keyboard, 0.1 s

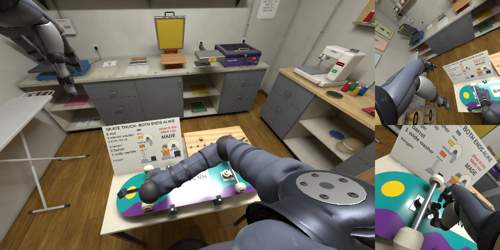R -157 668 268, 0 100 0, -17 0 99, 15, tips 17 26 107, 17 68 108, 7 44 68, -10 42 60, -22 40 54. L -236 124 267, 0 100 0, 46 0 -89, 96, tips 15 12 123, 21 -106 124, 4 -106 125, -13 -107 122, -28 -104 102. Base. Camera 1628, 0 70 72, 100 0 0

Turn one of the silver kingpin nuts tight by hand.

R> middle 0 -1 3 ring 0 2 0 little 1 -2 2
